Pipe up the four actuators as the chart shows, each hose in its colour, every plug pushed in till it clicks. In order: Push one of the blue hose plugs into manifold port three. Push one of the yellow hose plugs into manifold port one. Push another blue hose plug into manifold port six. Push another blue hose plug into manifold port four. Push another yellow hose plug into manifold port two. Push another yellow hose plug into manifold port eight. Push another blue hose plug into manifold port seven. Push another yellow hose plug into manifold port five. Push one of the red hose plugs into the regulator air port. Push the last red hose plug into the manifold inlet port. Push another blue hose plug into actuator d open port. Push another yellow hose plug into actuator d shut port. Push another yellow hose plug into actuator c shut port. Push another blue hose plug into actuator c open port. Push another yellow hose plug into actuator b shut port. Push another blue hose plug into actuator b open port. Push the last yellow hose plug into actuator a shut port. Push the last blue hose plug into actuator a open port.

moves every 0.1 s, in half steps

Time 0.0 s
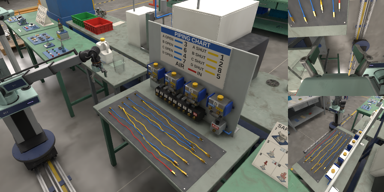C537 R407711591500600500423500436096e384663594

hold
B501500500
B504500501
B509500503
B513500504
B518500505
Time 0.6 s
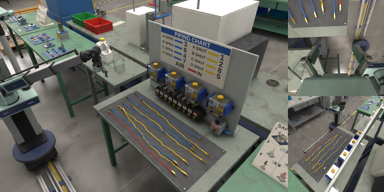C537 R409711590500600500424500436096e386663593

B522500507
B526500508
B530500509
B534499510
B539499511
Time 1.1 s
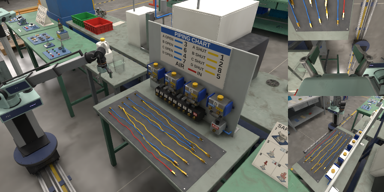C537 R419711586500600500426500433096e396663588

B542499513
B546498514
B549497515
B553497515
B556496516
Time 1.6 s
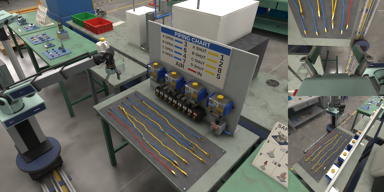C537 R436711579500600500429500429096e413663579

B559495518
B562494519
B565493519
B567492519
B568491520
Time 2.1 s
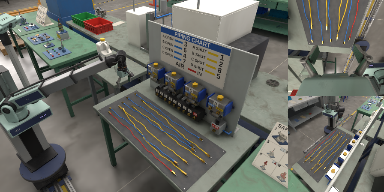C537 R459711568500600500434500425096e435663568

B570489521
B572487522
B574486522
B574486522
B574484522
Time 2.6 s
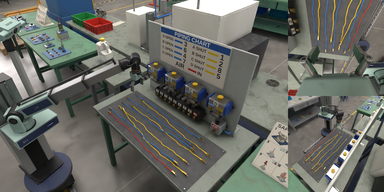C537 R483711557500600500440500420096e460663554

B575482522
B575481522
B575480522
B574479523
B573477523
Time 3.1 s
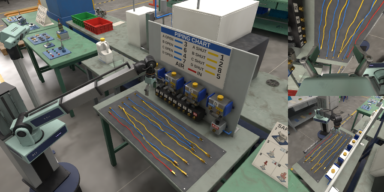C537 R505711546500600500447500416096e484663540

B571476522
B570476521
B569476521
B567475521
B564474520
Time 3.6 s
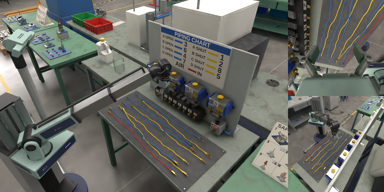C537 R529711532500600500454500411096e506663526

B561474520
B559474519
B556475518
B553475517
B550476517
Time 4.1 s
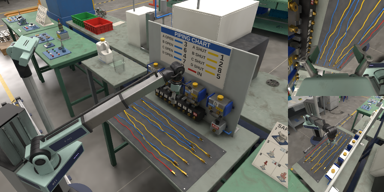C537 R546711522500600500460500408096e524663513

B547477516
B543477514
B540479513
B537481512
B532481512
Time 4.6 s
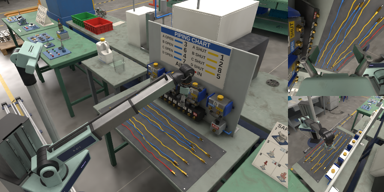C537 R559711514500600500465500406096e537663504

B529483510
B526486509
B522487508
B518489507
B514491505
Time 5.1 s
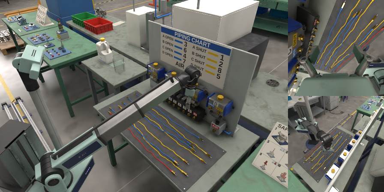C537 R564711509500600500468500405096e544663499

B510493503
B507496502
hold
hold
hold
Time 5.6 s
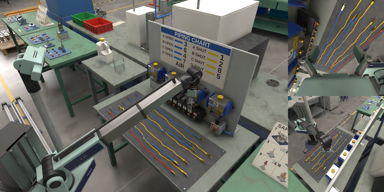C537 R567711507500600500469500405096e546663497

hold
hold
hold
R509518492500506497460
R518538484498514493460
R533568473496526489460
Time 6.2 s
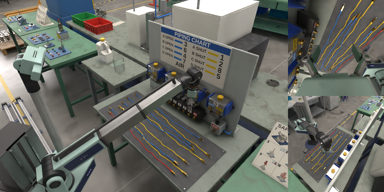C537 R568713507501600500467500406082e546665497

R544590466493534486460
R553608458490540484470
R556620455490544481500
R557628454488546480500
R554630454487548481500
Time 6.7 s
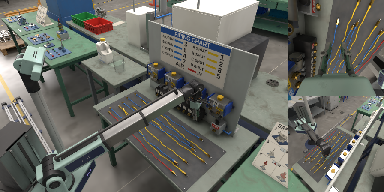C537 R577733499511599492443500418028e549683493

R549626457486546483500
R541616464486540486500
R530596473489530488500
R520576483494520492500
R511548491
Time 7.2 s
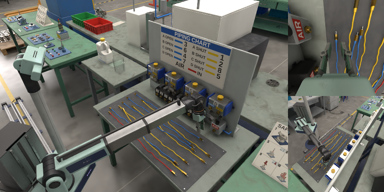C537 R585755492516597481425500434028e553704493

hold
hold
R500504500
hold
hold
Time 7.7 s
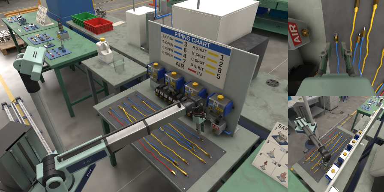C537 R586758492517597480423500436028e553707493

hold
R500514500
R503528497
R502546494
R504556493
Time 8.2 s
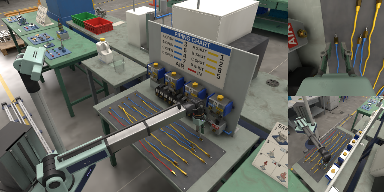C537 R586763491517597480423500436028e554710493

R502558494
R502556494
R503548497
R501536498
hold
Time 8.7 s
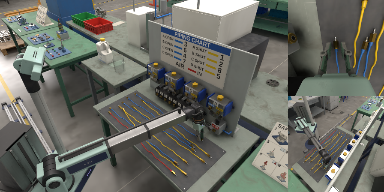C537 R586772490517597480423500436028e554719492

hold
R500504500
hold
hold
R500504500
R500506500
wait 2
R499504502
R499502502500500500490
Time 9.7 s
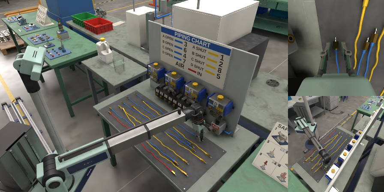C537 R586773490517597480423500436028e554720492

R499502502500500500490
R499502502500500500490
R502502501500500500482
hold
hold
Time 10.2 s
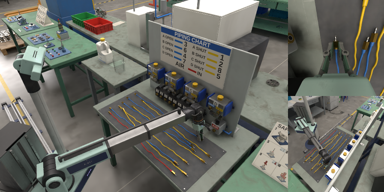C537 R586773491517597480423500436015e554720492

hold
hold
R497482503
R493460505500498500500
R479434516500486500500
R463416529500474500500
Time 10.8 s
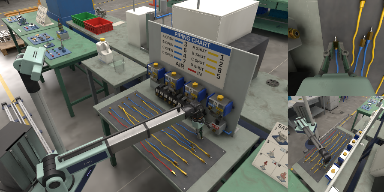C537 R584767492517597481426500433014e553716493

R442414548500462500500
R423420564500454500500
R407436576500450500500
R398450584500450500500
R394462586500450500500
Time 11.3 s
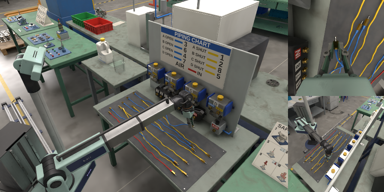C537 R569753505523597487449500414014e536703500

R391472589500450500500
R389482589500450500500
R387488591500450500500
R387492591500450500500
R389496592500448500500
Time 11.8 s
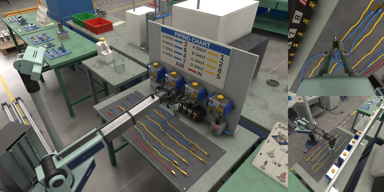C537 R547750523526596495481500402014e514700511

R389500592500448500500
R390502593500448500500
R390502593500450500500
R392504597502450501500
R395504600502450501500
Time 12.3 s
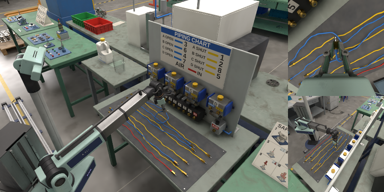C537 R526750541527596504516499401014e494700522

R398508603502450501500
R406510606500448500500
R419516612500448500500
R458526616500448500500
R501536613502450501500
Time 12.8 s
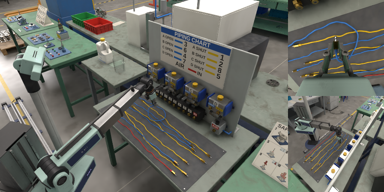C537 R511753563524596512549499413014e481703536

R540542599502458501500
R561542583503466500500
R559536563
R551528545
R532518527500496500500
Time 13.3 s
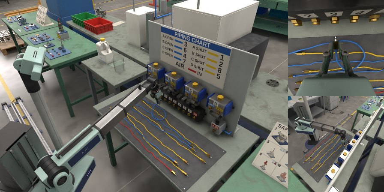C537 R521760577521596517564500423014e492709548

R517510514
hold
hold
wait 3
R509500505
R517500511501498498500
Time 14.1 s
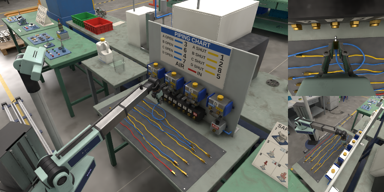C537 R522761578521596517564500423014e494710550

R523500516
R525500521
R523498519
R520500517
R518500515
